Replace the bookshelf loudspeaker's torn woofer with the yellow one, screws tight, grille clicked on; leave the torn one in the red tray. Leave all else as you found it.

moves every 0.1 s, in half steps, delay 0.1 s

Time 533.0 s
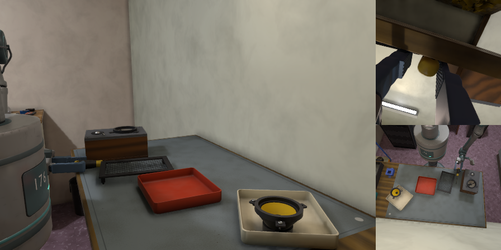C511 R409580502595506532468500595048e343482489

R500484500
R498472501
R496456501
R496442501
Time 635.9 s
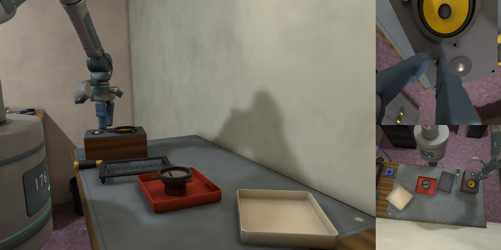C511 R414560544500600498461498408018e401427480

R496496500497550503500
R496498501497550503500
R496498501497552503500
R496498501497552503500
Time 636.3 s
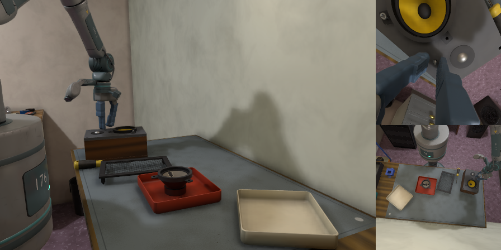C511 R414560545497600496429495430018e402428480

R496496501497550503500
R496496501498550505500
R499496503500548504500
R499496503500542504500
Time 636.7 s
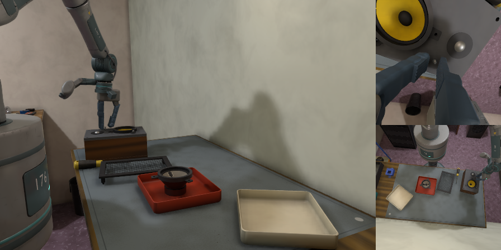C511 R413560545492600496408491463018e403429481

R498498501499534503500
R500498500500518500500
hold
R499496496500500500500
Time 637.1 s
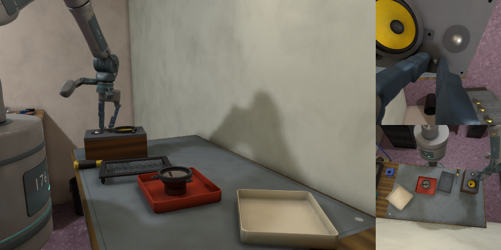C511 R413560546490599498402490482018e404430481

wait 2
R500498500
R502498499503500501500
R504498499
R504498499
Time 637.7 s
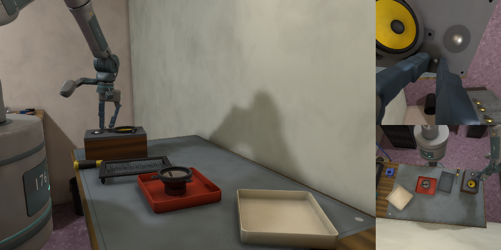C511 R414560546490599498402489482018e404430481

hold
R500496500
R502494499
hold
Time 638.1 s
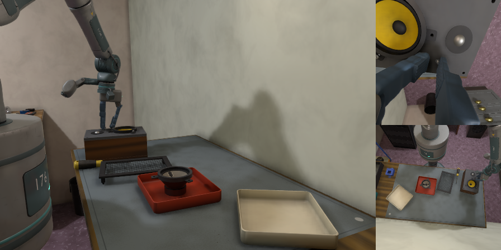C511 R414560547489599498402489482018e405430481

R501496497
R501496497
R501496497
R501494497
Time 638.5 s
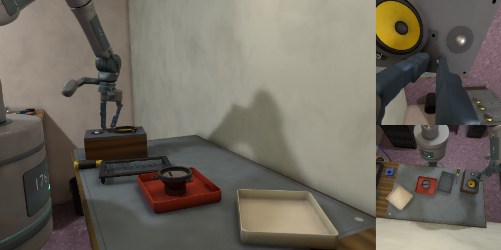C511 R415559547489599498402489482018e405430481

R502494499
hold
R501496497
R501496497
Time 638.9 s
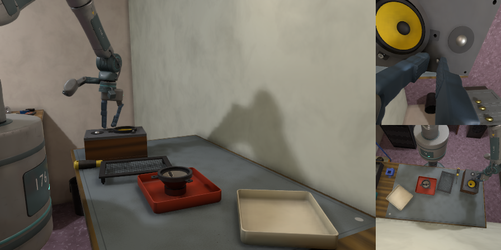C511 R416559547489599498402489482018e406430480

R501496497
R501496497
R501496497
R502496499
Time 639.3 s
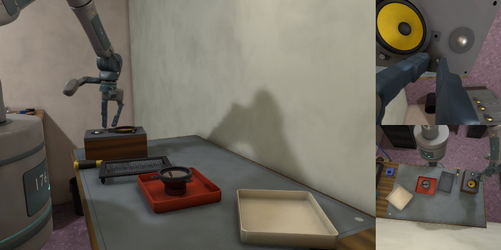C511 R416559547489599498402489482018e406430480

R502496499
R501496497
R501496497
hold
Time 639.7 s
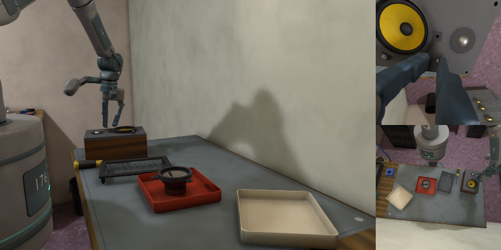C511 R417558547489599498402489482018e406430480

R501496497
R502496499
hold
hold
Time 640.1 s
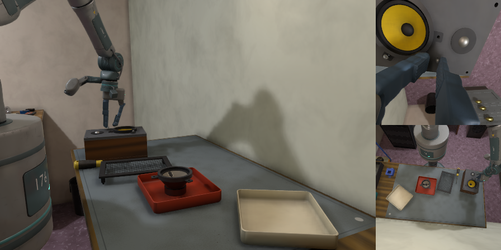C511 R417558547489599498402489482018e406430480

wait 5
R493496498499498503500
R485498500500498506500
R483500500499500509500
R485504500497500510500
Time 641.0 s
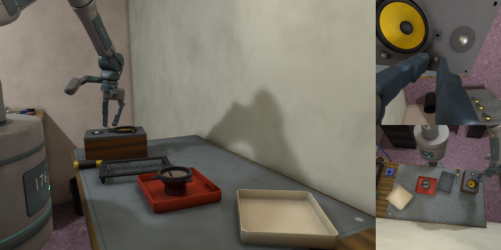C511 R416558547487599498403487481018e407430481

R488506498499500509500
R492506497
R494502496499500503500
R492502497
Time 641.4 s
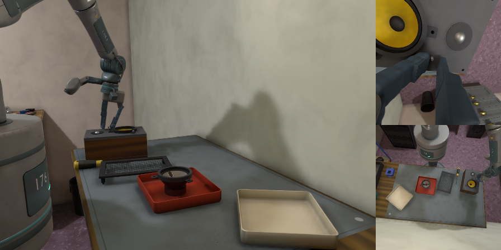C511 R414560548482598497403481482018e408432482

R492500497
R492498497
R490496497
R490498496
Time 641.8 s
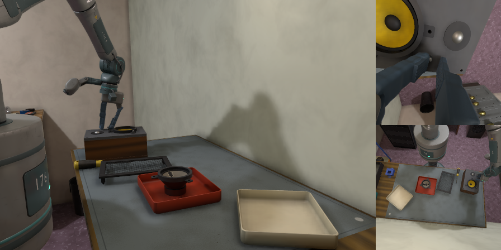C511 R413561547481598496404481482018e407433482

R490498496
R490496497
R490496497
R490498496
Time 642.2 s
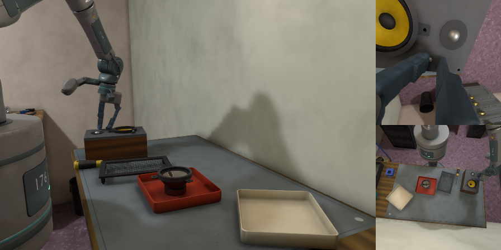C511 R411561547481598496404481482018e406432482

R490498497
R493496498
hold
hold
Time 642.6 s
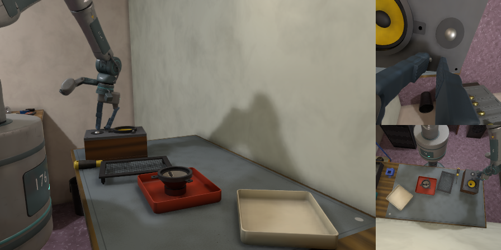C511 R409561547481598496404481482018e405432482

hold
R499498496502500495500
R500498494503500490500
R499496492504500488500
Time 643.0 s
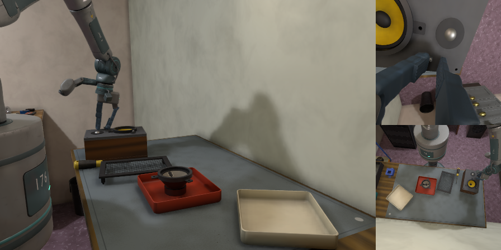C511 R409561547483599497403483482018e405432482

R502498493503502486500
R500498494503502486500
R498496494502500488500
hold
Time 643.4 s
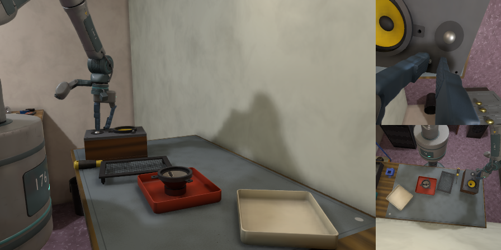C511 R409561546492600499402492482018e401429481

hold
hold
hold
R529484502
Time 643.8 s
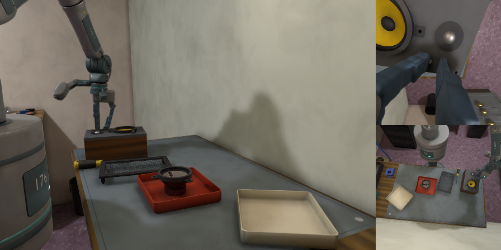C511 R409561546494600499402494482018e401428480

R552472507
R543472506
R515480500
R490480497
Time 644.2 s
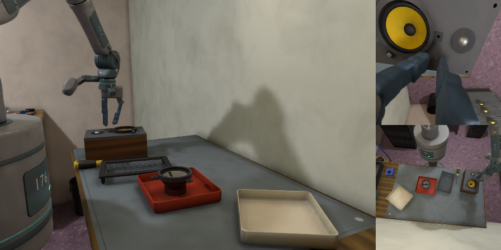C511 R417557547494600499402494482018e405428479

R479480495
R478486494
R484492493
hold
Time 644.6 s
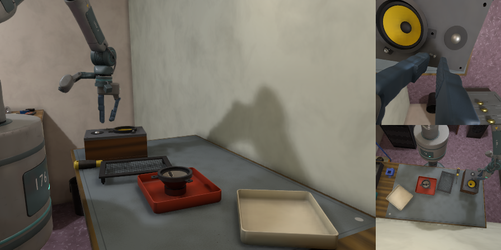C511 R414553546494600500402494482018e403425478

hold
hold
R498498494492492490500
R497498493484484481500
R497498493476476473500
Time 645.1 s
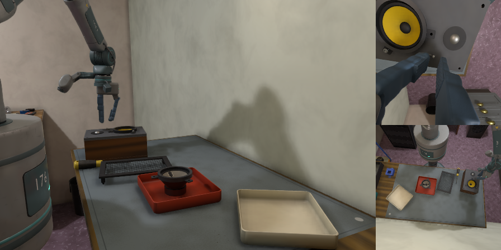C511 R414553546497600497402496480018e401425478

R501496491470472469500
R501494491467470466500
R501492491466468462500
R501492491465466460500
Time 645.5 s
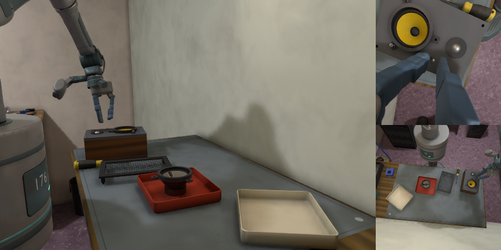C511 R414553545521595478409511460018e393433484

R501492491466466462500
R501492491466468462500
R501490491465468460500
R502490493465466460500
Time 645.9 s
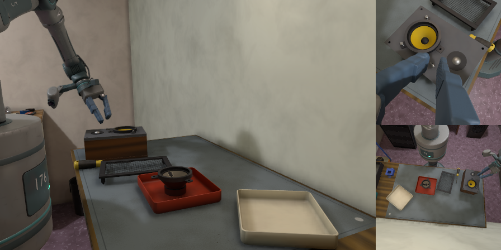C511 R414552544554577465427521435018e382445490

R500490496464466463500
R499490496464468463500
R499490496466468462500
R499490496466466462500
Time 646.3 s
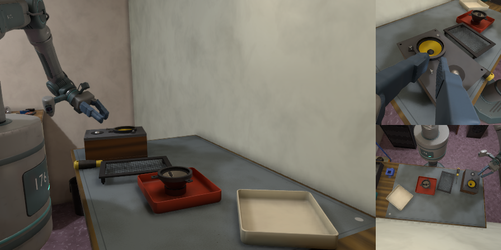C511 R415550543581548465452518414018e372458494

R499490496466468462500
R497494499471472466500
R497502499477478475500
R499510498484484483500
